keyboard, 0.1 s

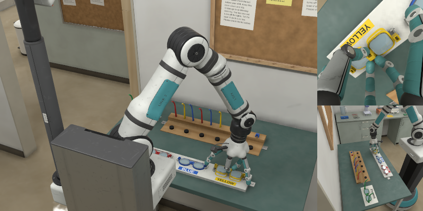R 229 1097 1194, -15 99 0, 52 8 85, 16, tips 0 -15 147, 89 -29 145, 10 14 147, -9 14 146, -89 -29 145. Base. Camera 1146, -3 55 84, 100 5 0

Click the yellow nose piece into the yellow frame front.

> a1 r1 k2 l2 x15
